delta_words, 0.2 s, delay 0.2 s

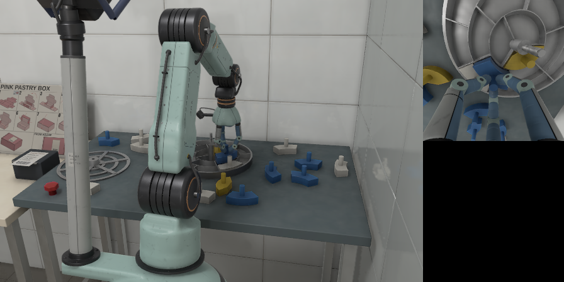R 39 524 1239, -1 100 1, 65 0 76, 10, tips 0 -13 146, 11 7 147, -11 6 146. Base. Camera 600, -1 37 93, 100 2 0

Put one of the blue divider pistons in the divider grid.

R down 18 close 10t500511494i487491492m513493492
